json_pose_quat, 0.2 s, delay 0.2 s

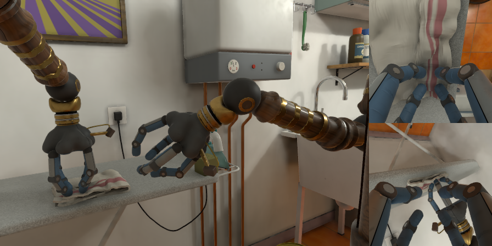R 318 423 998, 54 63 -56, 22 54 81, 50, tips 0 -35 179, 35 0 179, 0 35 179, -35 0 178. L 467 595 914, -1 0 -100, -72 -70 1, 29, tips 0 25 179, 25 0 179, 0 -24 179, -25 0 179. Camera -235 591 1181, 88 -44 -15, -45 -89 -4
{"right": {"position": [0.318, 0.423, 0.998], "rotation": [0.204, 0.229, 0.854, 0.421], "gripper": 0.050, "thumb": [0.000, -0.035, 0.179], "index": [0.035, 0.000, 0.179], "middle": [0.000, 0.035, 0.179], "ring": [-0.035, 0.000, 0.178]}, "left": {"position": [0.467, 0.595, 0.914], "rotation": [0.003, 0.921, -0.390, -0.003], "gripper": 0.029, "thumb": [0.000, 0.025, 0.179], "index": [0.025, 0.000, 0.179], "middle": [0.000, -0.024, 0.179], "ring": [-0.025, 0.000, 0.179]}}

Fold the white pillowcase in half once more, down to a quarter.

{"right": {"position": [0.319, 0.423, 0.998], "thumb": [0.000, -0.035, 0.178], "index": [0.034, 0.000, 0.179], "middle": [0.000, 0.034, 0.179]}, "left": {"position": [0.466, 0.594, 0.914], "gripper": 0.000, "thumb": [0.000, -0.003, 0.162], "index": [-0.015, 0.000, 0.153], "middle": [0.000, 0.014, 0.153], "ring": [0.014, 0.000, 0.153]}}
